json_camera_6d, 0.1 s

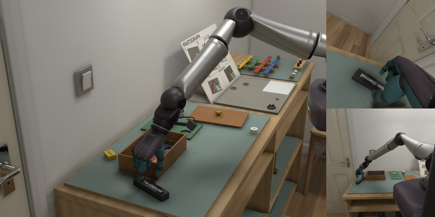R -37 204 1304, 2 92 40, -72 29 -63, 28, tips 15 17 125, 15 77 125, 6 43 74, -10 40 66, -22 39 60. Base. Camera 768, -2 -92 -40
{"arm": {"position": [-0.037, 0.204, 1.304], "rotation": [0.691, 0.273, -0.670, -0.723, 0.288, -0.628], "gripper": 0.028, "thumb": [0.015, 0.017, 0.125], "index": [0.015, 0.077, 0.125], "middle": [0.006, 0.043, 0.074], "ring": [-0.010, 0.040, 0.066], "little": [-0.022, 0.039, 0.060]}, "base": [0.000, 0.000, 0.000]}

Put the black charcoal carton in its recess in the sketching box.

{"arm": {"position": [-0.037, 0.206, 1.305], "rotation": [0.690, 0.273, -0.670, -0.724, 0.288, -0.627], "gripper": 0.029, "thumb": [0.015, 0.018, 0.125], "index": [0.015, 0.077, 0.125], "middle": [0.006, 0.043, 0.073], "ring": [-0.010, 0.040, 0.065], "little": [-0.021, 0.039, 0.060]}, "base": [0.000, 0.000, 0.000]}
